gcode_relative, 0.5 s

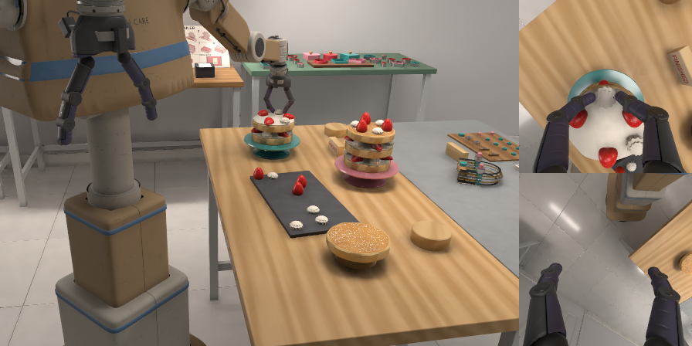R 366 -249 1300, 0 0 -100, 0 100 0, 126, tips 0 -74 146, 0 74 147. L -85 816 1000, -6 18 -98, 95 31 0, 29, tips 0 23 146, 0 -22 147. Base. Camera 941 -661 1522, -55 73 -40, 79 61 3

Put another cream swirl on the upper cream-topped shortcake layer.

T2 G91 G1 X-0.3 Y-1.2 Z0.1 A0.0 B0.0 C0.0 S13.7
